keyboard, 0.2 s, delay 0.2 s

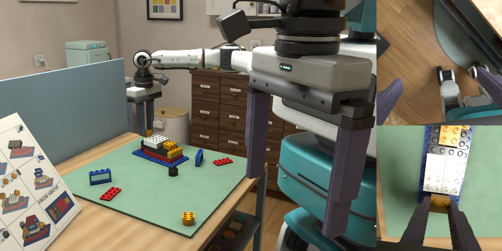R -152 422 1156, 0 100 0, -62 0 -78, 30. L 122 209 359, 0 100 0, -42 0 91, 128. Base. Camera 1354, 0 33 94, 100 0 0

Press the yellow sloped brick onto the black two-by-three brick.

R> f6 x30
